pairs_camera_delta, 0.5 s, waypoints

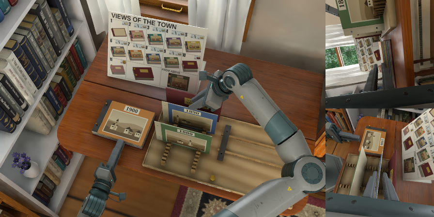R 114 -17 1269, -43 30 85, 31 -84 45, 19. L -167 140 1375, 31 -80 51, 2 54 84, 12. Base. Camera 1305, -4 -49 -87

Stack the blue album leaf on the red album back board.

R: position x=+3 y=+28 z=+51 | L: position x=+0 y=+0 z=+0 | base forward=+0 left=+0 turn_left=+0.0
